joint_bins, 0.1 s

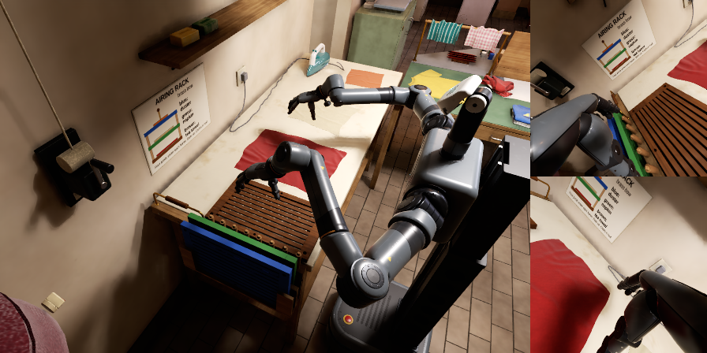R joints 41 78 -39 106 58 -53 31, 663 -338 1008, 16 -7 -98, 97 18 15, 96, tips 17 -13 122, 29 106 123, 6 107 125, -18 107 121. L joints 35 90 -14 128 77 -79 49, 535 291 1124, 0 0 -100, -100 0 0, 96, tips 17 13 122, 29 -106 123, 6 -107 125, -18 -107 121. Torso joints 632. Base. Camera 169 935 1885, 35 -64 -69, -88 -48 0

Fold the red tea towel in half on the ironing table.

128 128 127 127 134 121 134 255 128 128 128 128 128 128 128 128 128 128 128 128 127 128 128 128 128 128 128 255 128 128 128 128 128 128 128 128 128 128 128 128 128 128 128 128
